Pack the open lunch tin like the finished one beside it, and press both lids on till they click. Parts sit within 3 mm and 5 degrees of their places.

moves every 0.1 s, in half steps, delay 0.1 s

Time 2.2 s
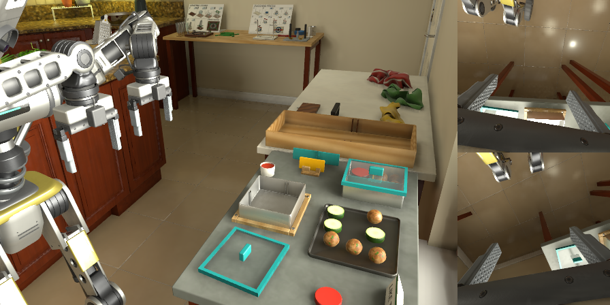C527 R424594428500600500554500584110e384548369 L444601488500600500555500584110e428545558

hold
B500500502
B500500508
B500500517
B500500526
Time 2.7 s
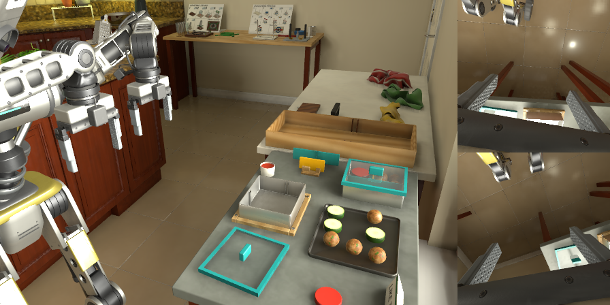C527 R425594430500600500552500585110e386548370 L443601490500600500552500585110e426545560

B500500534
R500500502 L500500502 B500500542
B500500549
B500500556
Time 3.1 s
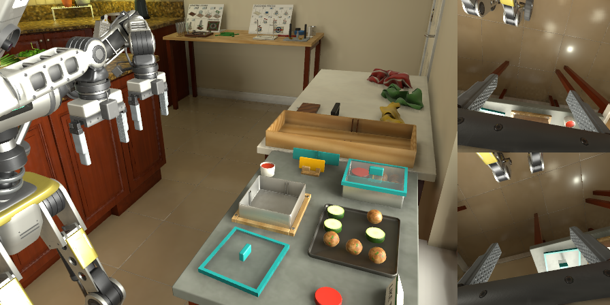C527 R429594442500600500540500592110e397548376 L438601504500600500540500592110e413545570

B500500562
L498500500 B500500567
B500500572
B500500576
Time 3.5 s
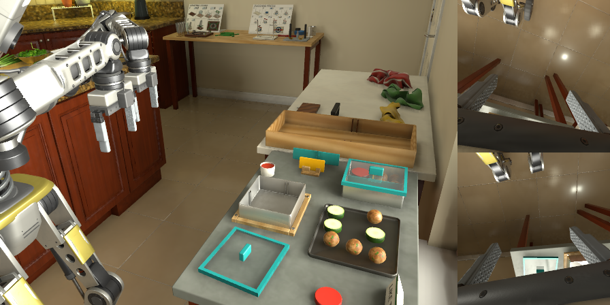C527 R431594457500600500523500597110e414548388 L429601520500600500523500597110e391545581

B500500579
B500500581
B500500582
R500500502 B500500582
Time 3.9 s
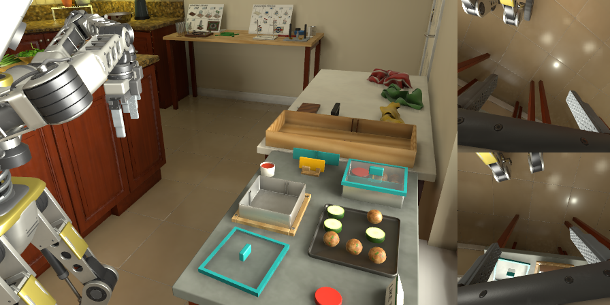C527 R429594480500600500495500600110e430548406 L411601540500600500495500600110e361545588

B500500582
R500500500 B500500581
B500500578
B500500575
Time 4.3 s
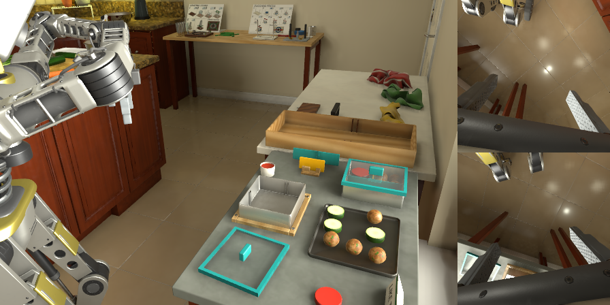C527 R424594498500600500474500597110e441548428 L393601552500600500474500597110e330545588

B500500571
B500500566
B500500561
B500500555
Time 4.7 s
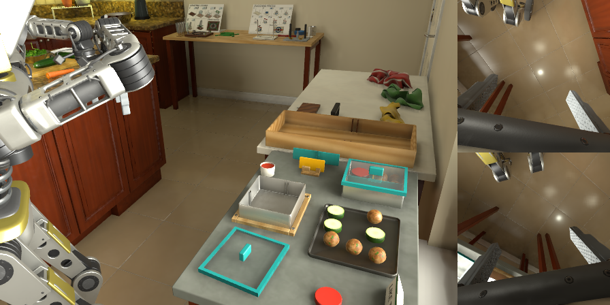C527 R414594514500600500453500588110e446548448 L372601561500600500453500588110e305545582

B500500547
B500500539
R502500498 B500500532
B500500524
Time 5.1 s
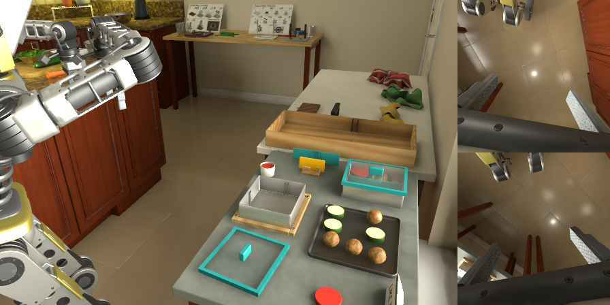C527 R409594521500600500444500583110e447548461 L361601563500600500444500583110e290545576

L502500500 B500500516
hold
B504500500
B513500494
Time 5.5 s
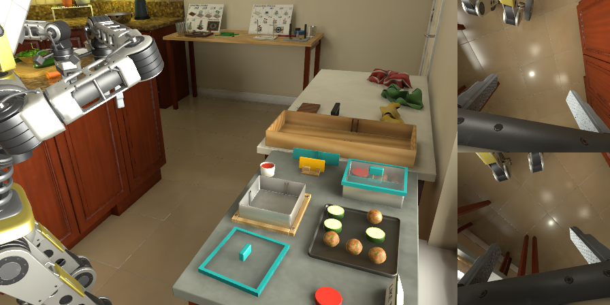C527 R408594523500600500442500582110e448548464 L360601563500600500442500582110e288545575

B524500489
B534499484
B544499480
B552499476
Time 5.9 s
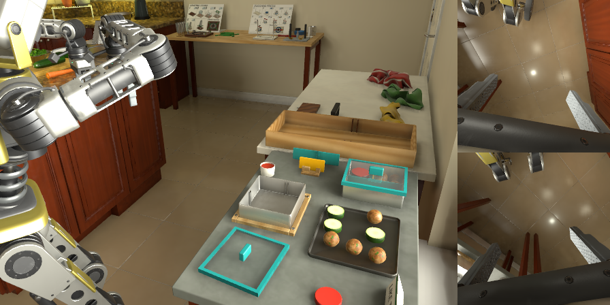C527 R421594528500600500446500584110e459548467 L375601570500600500446500584110e304545585

L504500501 B558499473
B563498470
R502500498 B566498469
B567498469
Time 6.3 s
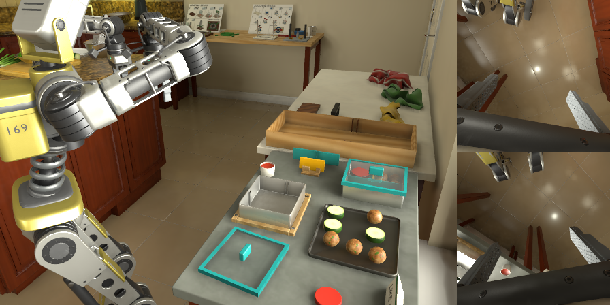C527 R449594535500600500453500588110e482548472 L407601582500600500453500588110e338544603

B567498469
B565498470
B561498471
B555499474
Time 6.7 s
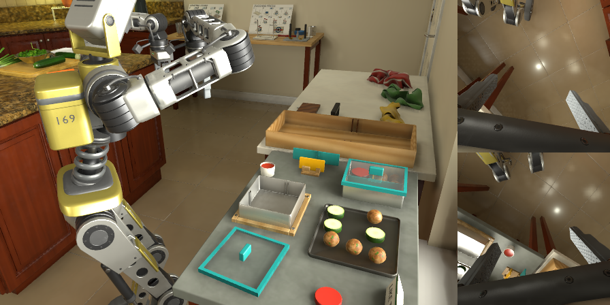C527 R480594541500600500462500592110e506548474 L442601591500600500462500592110e375544618

B547499477
B539499482
L496500499 B530500486
R498500500 B520500491
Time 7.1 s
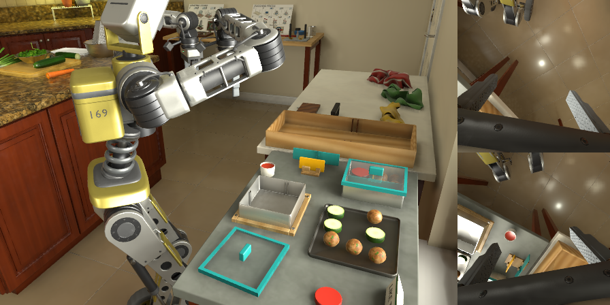C527 R499594543500600500467500594110e521548475 L464601595500600500467500594110e399545626

B509500496
hold
hold
hold
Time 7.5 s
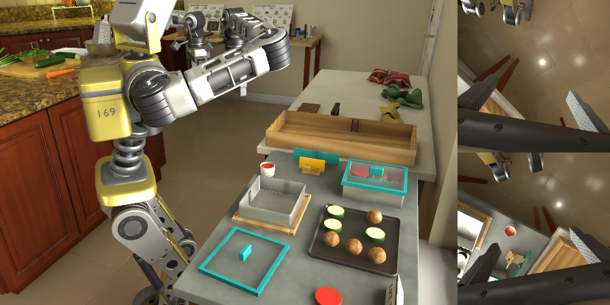C527 R501594543500600500468500595110e523548475 L466601596500600500468500595110e401545627

hold
hold
hold
R524518497500508500460
R548538495500516500460
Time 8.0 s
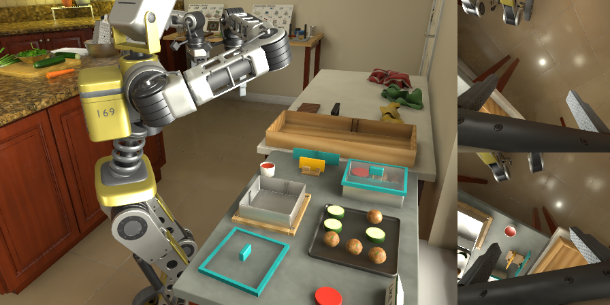C527 R501594543500600500468500595110e523549475 L466601596500600500468500595110e401545627

R568552494500522500460
R576558493500526500488
R580562492500528500500
R581564490500526500500
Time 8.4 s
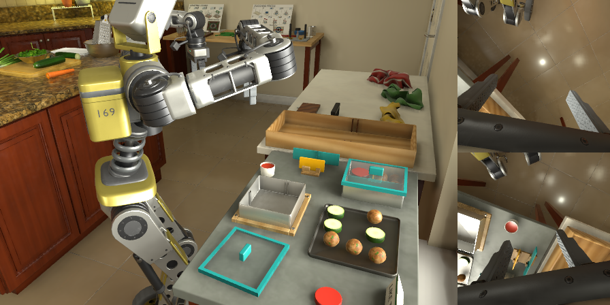C527 R518607542500600500488500599060e526556470 L466601596500600500468500595110e401545627

R581562490500526500500
R582562492500528498500
R582562492500528498500
R580562492500526498500
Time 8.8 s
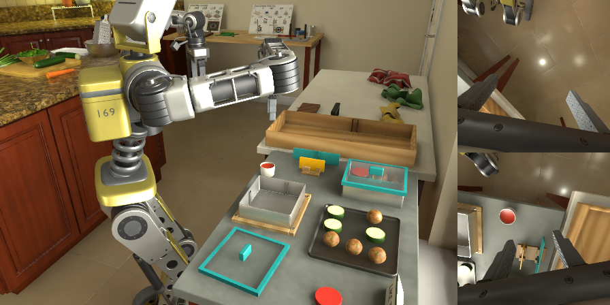C527 R534620540500600500506500600060e528564469 L466601596500600500468500595110e401545627

R580562492502526500500
R580562492502526500500
R581562490500526498500
R580560492500526498500
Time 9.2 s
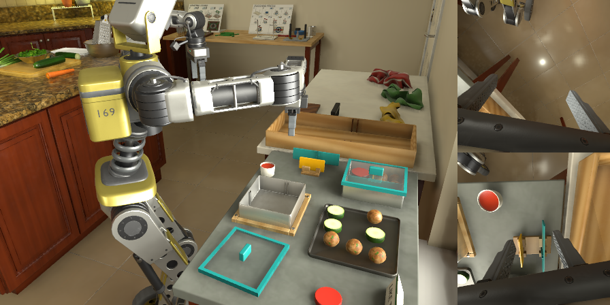C527 R552633539499600500525500597060e528572471 L466601596500600500468500595110e401545627

R568552494500524498500
R554542496500518498500
R530522498502510500500
hold
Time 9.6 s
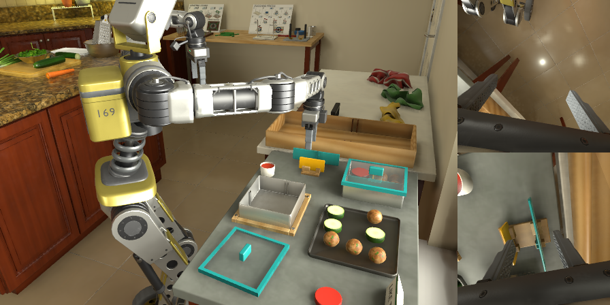C527 R565644537500600500541500591060e526578478 L466601596500600500468500595110e401545627

R500500502
hold
hold
hold
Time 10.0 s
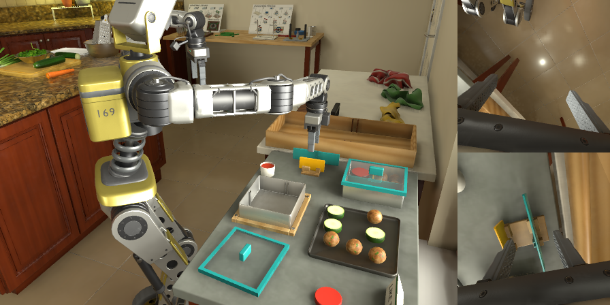C527 R565644537500600500541500591060e526578478 L466601596500600500468500595110e401545627

hold
R492504503498498498480
R489510508
R491520507500498500500
R496528503
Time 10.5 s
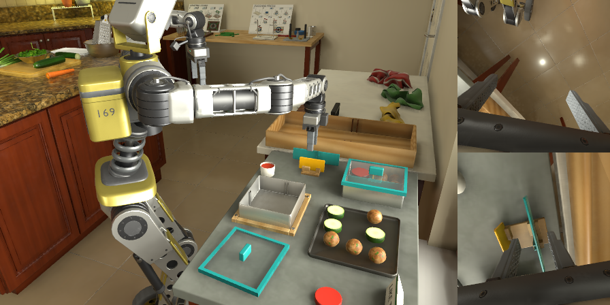C527 R564645538501600500540500592040e526579478 L466601596500600500468500595110e401545627

R500530498
R500528498
R500516500
hold
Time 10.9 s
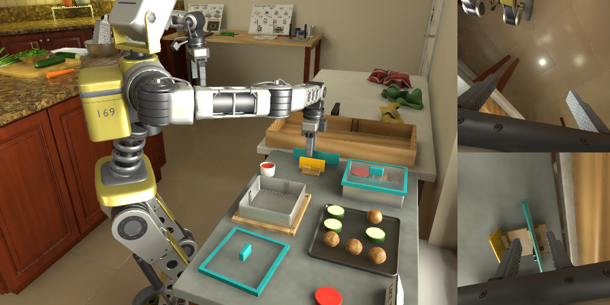C527 R564651538500600500540500592040e525582479 L466601596500600500468500595110e401545627

hold
R500500500500500500460
hold
hold
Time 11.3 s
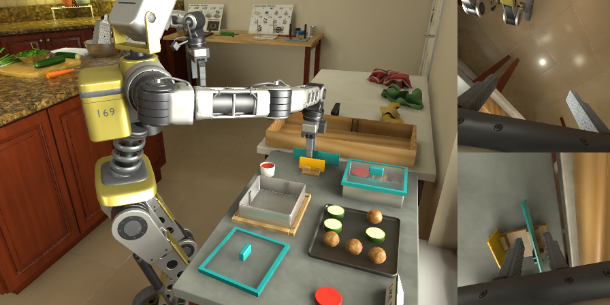C527 R564652538500600500540500592003e525582479 L466601596500600500468500595110e401545627

hold
hold
hold
R500466500
R500430500
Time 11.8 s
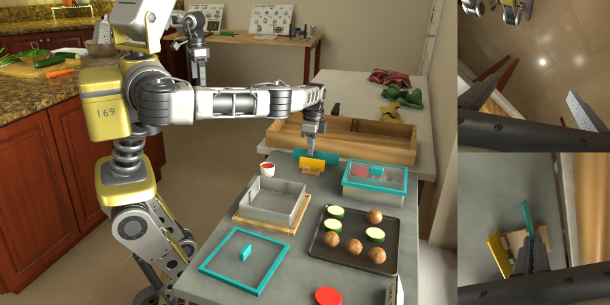C527 R564649538500600500540500592003e526581478 L466601596500600500468500595110e401545627

R500414500
R497420494500504500500
R486440472500520500500
R470462444500540500500
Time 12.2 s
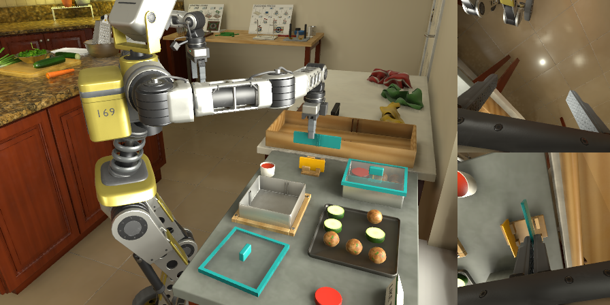C527 R562633536501600500545500589003e528572473 L466601596500600500468500595110e401545627

R458482421500554502500e514472399
R455492412500562502500e507478396
R450498406498566502500
R448500405500568502500
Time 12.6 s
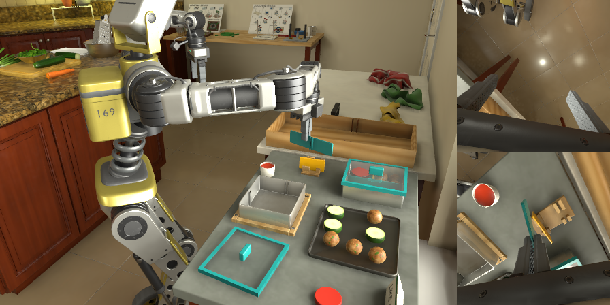C527 R553630518501600500579500561003e529567450 L466601596500600500468500595110e401545627

R450502404500568502500
R450502404498568500500
R449502402498570500500
R449502402500570502500
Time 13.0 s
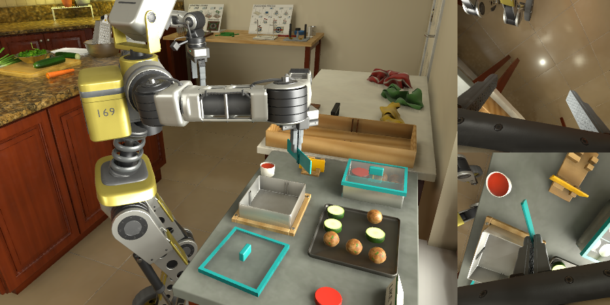C527 R542630497501600500599499515003e524566428 L466601596500600500468500595110e401545627

R449506402500568502500
R450514406498566502500
R459528425498554500500
R472538447500538500500
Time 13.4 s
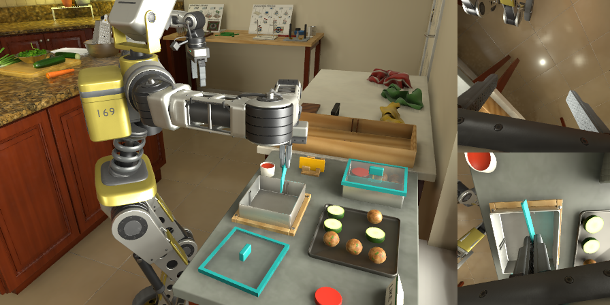C527 R531634476500600500594500465003e513569409 L466601596500600500468500595110e401545627

R486526474500520500500
R495510491
hold
hold
R502506500
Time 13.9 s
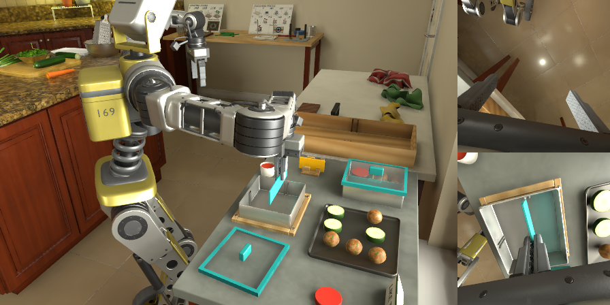C527 R530637474500600500592500460003e511570406 L466601596500600500468500595110e401545627

R504516499
R504526499
R502530500e503504504
R500534500e505504505
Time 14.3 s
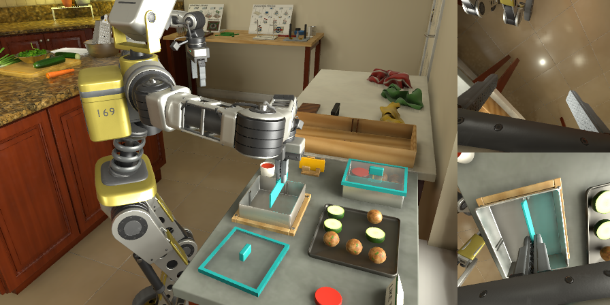C527 R531641474500600500592500460003e511571406 L466601596500600500468500595110e401545627

R500534500
R500534500
R500534500
R500532500
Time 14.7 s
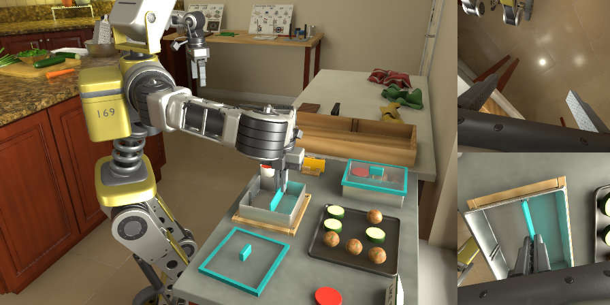C527 R531648474500600500592500460003e512574407 L466601596500600500468500595110e401545627

R500528500
R500518500
hold
hold
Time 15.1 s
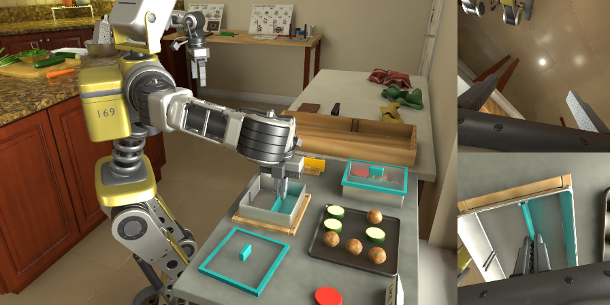C527 R531653474500600500592500460003e513575408 L466601596500600500468500595110e401545627

R500504500500500500513
hold
hold
hold
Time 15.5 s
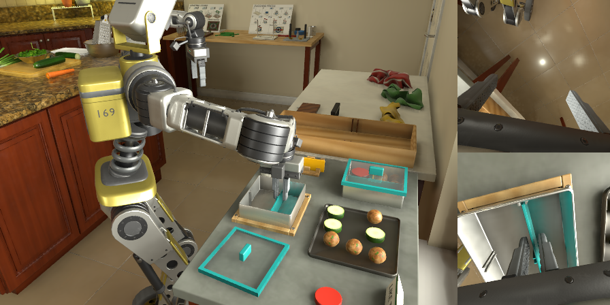C527 R531653474500600500592500460016e513575408 L466601596500600500468500595110e401545627

hold
hold
R500456500
R508418497500496500500
R540430486500474500500
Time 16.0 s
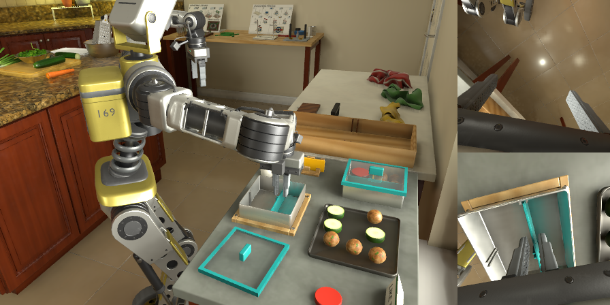C527 R531644474500600500592500461016e512572407 L466601596500600500468500595110e401545627

R579466472500452502539
R600488465500440502500
R602498465500436500500e515494518
R600510467500436500500e520498523
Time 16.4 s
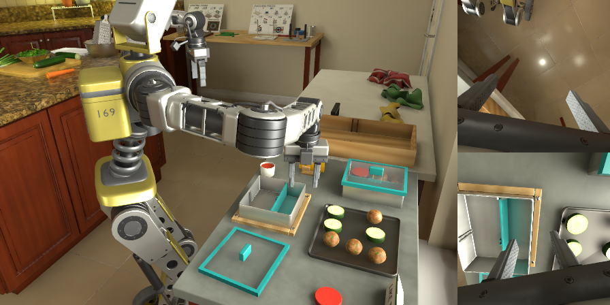C527 R550640467499600500600501501055e513571408 L466601596500600500468500595110e401545627

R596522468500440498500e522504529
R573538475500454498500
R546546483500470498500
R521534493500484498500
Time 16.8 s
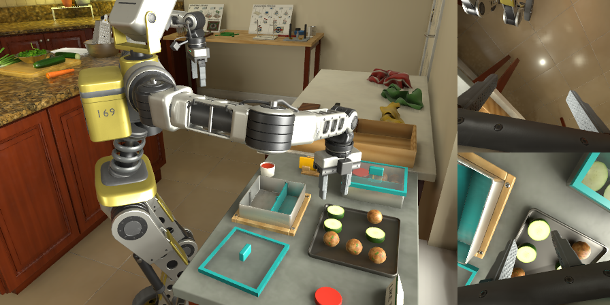C527 R566647462500600500594500534055e517573413 L466601596500600500468500595110e401545627

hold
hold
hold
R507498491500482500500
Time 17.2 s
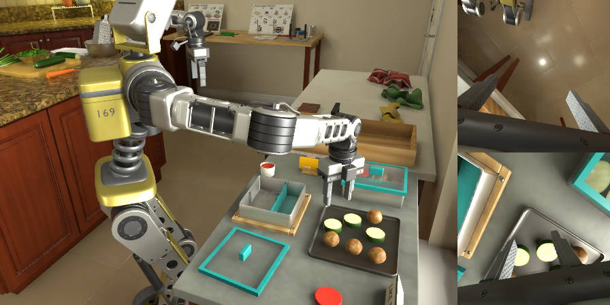C527 R567648462500600500593500537055e517574414 L466601596500600500468500595110e401545627

R514494484498464500500
R517492477498450500500
R521490477500442500500
R523490474500438500500
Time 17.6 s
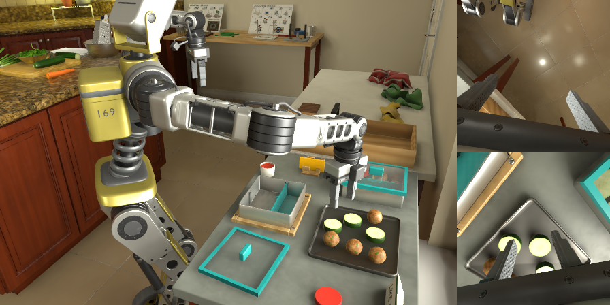C527 R572647457500600500571500570055e517574413 L466601596500600500468500595110e401545627

R523490474500438500500
R519492477500446500500
R516494482500458500500
R508496489500476500500
